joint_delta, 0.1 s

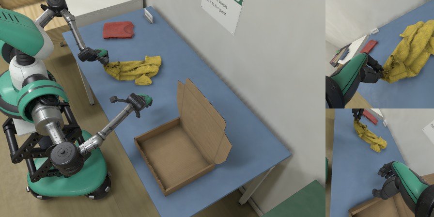R joints 62 95 -47 115 115 -61 -33, 439 -332 160, -1 0 -100, 64 76 0, 50, tips 15 15 124, 21 79 125, 4 80 125, -12 80 122, -28 82 109. L joints 119 32 -115 129 61 -102 135, 442 123 95, 12 11 -99, -75 -64 -16, 0, tips 12 -43 124, 21 -55 127, 4 -56 126, -13 -48 122, -28 -49 110. Torso joints 200. Base. Camera 133 -1047 1194, 31 52 -80, 86 -50 1

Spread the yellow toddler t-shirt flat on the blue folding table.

R499499499499499501499501t500500500i500501500m500500500r500499500l500500500 L477522480551469513521500t506473487i499519492m501508496r500500500 T501 B500500500
